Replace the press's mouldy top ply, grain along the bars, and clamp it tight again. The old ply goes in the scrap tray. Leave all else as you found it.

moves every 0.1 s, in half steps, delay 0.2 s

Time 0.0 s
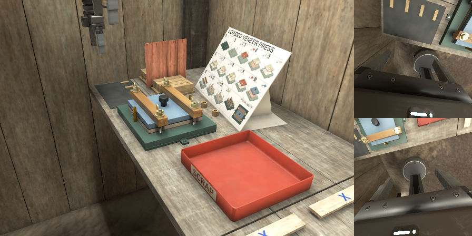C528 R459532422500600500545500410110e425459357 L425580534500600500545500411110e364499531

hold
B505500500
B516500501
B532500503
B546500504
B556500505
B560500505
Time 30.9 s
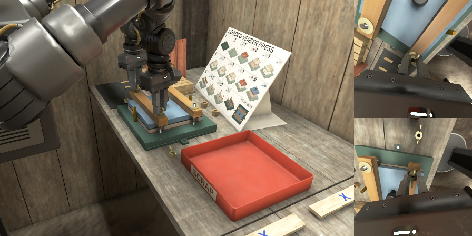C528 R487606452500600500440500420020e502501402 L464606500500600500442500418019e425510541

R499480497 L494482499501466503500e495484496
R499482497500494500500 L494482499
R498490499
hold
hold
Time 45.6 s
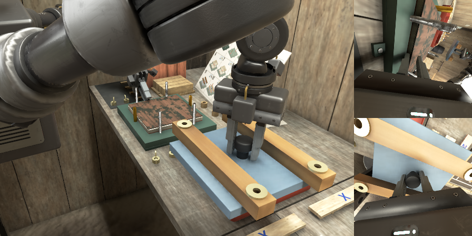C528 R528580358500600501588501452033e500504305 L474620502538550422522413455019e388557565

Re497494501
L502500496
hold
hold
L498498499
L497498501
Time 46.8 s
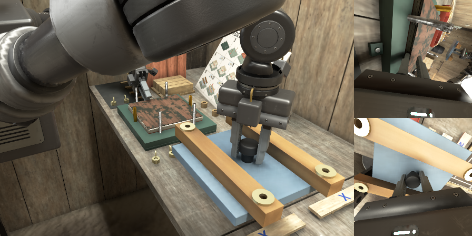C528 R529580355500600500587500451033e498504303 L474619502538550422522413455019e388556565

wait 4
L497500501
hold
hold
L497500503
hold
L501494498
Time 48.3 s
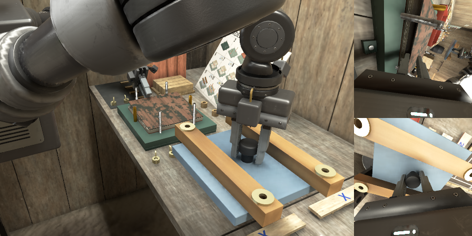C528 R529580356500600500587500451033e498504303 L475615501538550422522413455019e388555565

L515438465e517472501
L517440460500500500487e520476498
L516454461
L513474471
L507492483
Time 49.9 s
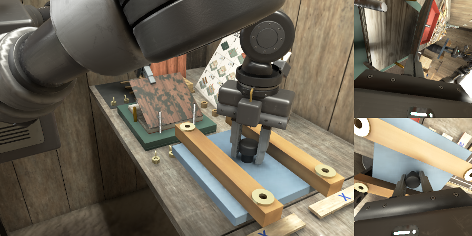C528 R529580356500600500587500451033e498504303 L480598491538551422522414455002e393548564

L497422501506500502500e496448498
L497434501506500502500
L497448501
L498472499
hold
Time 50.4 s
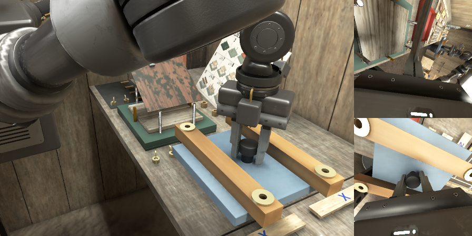C528 R529580355500600500587500451033e498504303 L480582491537555425524417450002e392537564

L499498502
hold
hold
L508498486503502499500
L521498470
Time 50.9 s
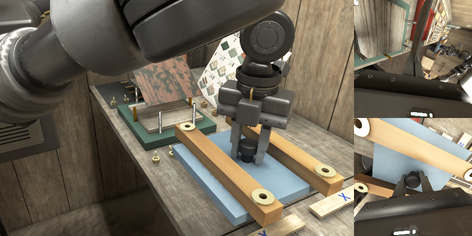C528 R529580356500600500587500451033e498504303 L480579491536556425525417450002e392535564

L544496443504502500500
L560496419506502501500
L574494403507502499500
L578492398507502499500
L579492397507502499500e619506435
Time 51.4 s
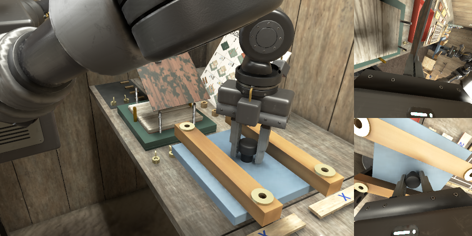C528 R529580356500600500587500451033e498504303 L487578482535558427524419447002e404534560

L579492397510502498500e618516426
L580494395508502497500e613514418
L578496398507502499500e604502409
L574502397506502501500e596496402
L571508395506500501500e590500395
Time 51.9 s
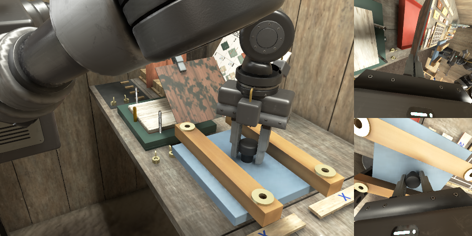C528 R529580356500600500587500451033e498504303 L506577457534563430522422441002e432535544

L564516397506498502500e580506395
L561524398505496504500e573522390
L556532400505496504500e567544389
L551534400505494504500e560554384
L547536405504494506500
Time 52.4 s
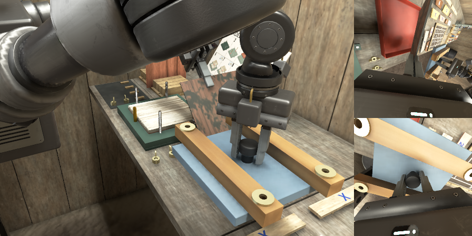C528 R529580355500600500587500451033e498504303 L523580431532567433524426437002e453536519

L542538411502494505500
L533528433502496505500
L521518457
L510508482
L502502496
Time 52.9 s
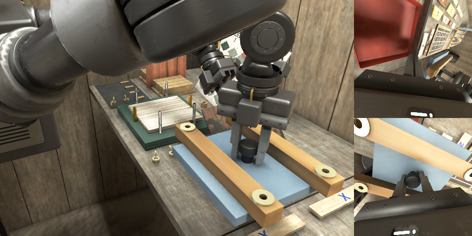C528 R529580355500600500587500451033e498504303 L534589409531570436530429436002e464543492

hold
hold
hold
L498498499
hold
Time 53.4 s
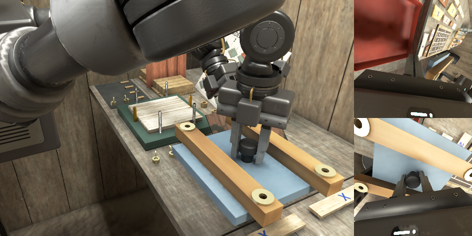C528 R529580356500600500587500451033e498504303 L536590407531571436530429436002e465543489

L498496499
hold
hold
hold
L502522494
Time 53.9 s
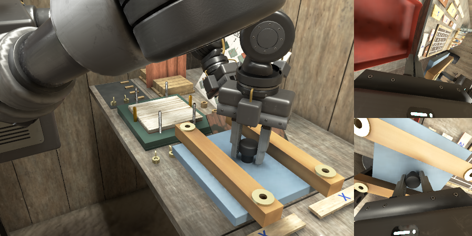C528 R529580355500600500587500451033e498504303 L536590406531571436530429436002e465543488

L505544489
L504558484
L505552489
L501536492
L499524497500498500512
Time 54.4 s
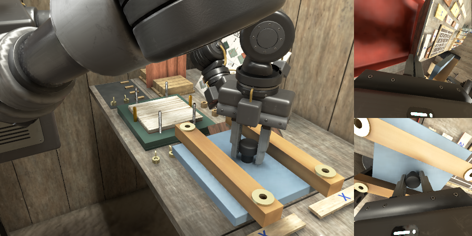C528 R529580355500600500587500451033e498504303 L537598404531571436530429436002e465547486

L498512499502500501500
L498508499504500502514
L501500498
L497504501502500501508
L487520525507500503500
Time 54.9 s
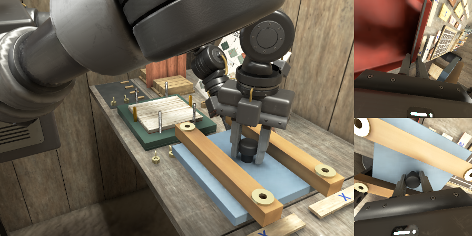C528 R529580356500600500587500451033e498504303 L537603403530572438531431435016e466551483

L474546552515500506504e496506531
L468572565521500511500e493508525
L469588563525500513503e496512509
L477590544523500512500e501518487
L486578529520500509500
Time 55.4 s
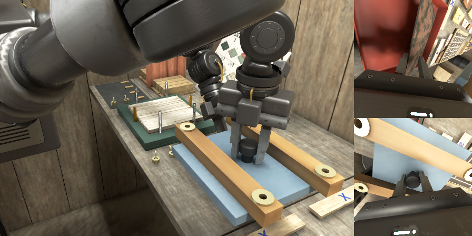C528 R529580356500600500587500451033e498504303 L533613412526580445534439428031e465552487

L490560518517500507500
L493538512513500505500
L493516510
L492504509
hold
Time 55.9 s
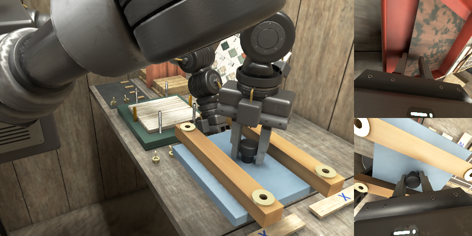C528 R529580355500600500587500451033e498504303 L530628418520588457538453421031e465555482

hold
L499498502
hold
hold
hold
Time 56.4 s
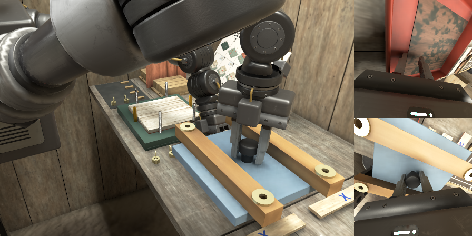C528 R529580355500600500587500451033e498504303 L530628419520588458538453420031e465556483

L497472503
L495442507
L491400516
L485380530502500501500e495422537
L478380562506500502500e488412554
L469398593509500504500
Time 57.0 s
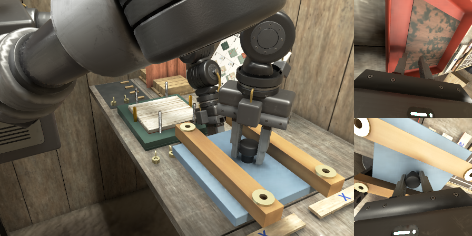C528 R529580355500600501587500451033e498504303 L529619420520588458538453420031e465550486

L461424622510500507500
L456438638510500507500
R496494509 L455450646512500507500
R495496517 L453452647512500507500e449438589
R490498533 L453454645512500507500e442424580
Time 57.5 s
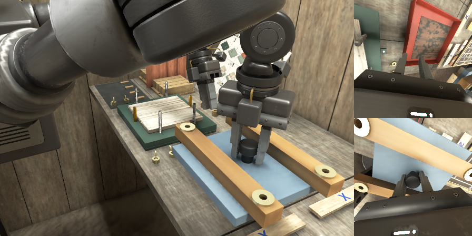C528 R529580355500600501587500451033e498504303 L523596442518591464540459418031e460534503

R489500547 L453454645512500507500e437420571
R486502564 L454454643512500507500e442428556
R485504572 L454452643514500508500e439430546
R483506575 L456454644515500506500e439428535
R483508575 L456456644513500505500e442434530
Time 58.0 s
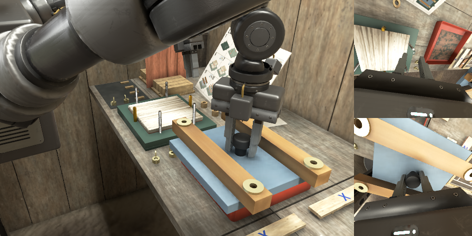C528 R527581364500600500587500451033e501501309 L512585477513595473542470414031e446517522

R483506575 L456460644512500507500e446438520
R483506575 L456466644512500507500e456448512
R484506578 L457472647515500506500e466460507
R486506574 L459480643515500506500e475476507
R485506576 L460486644515500506500e486486503
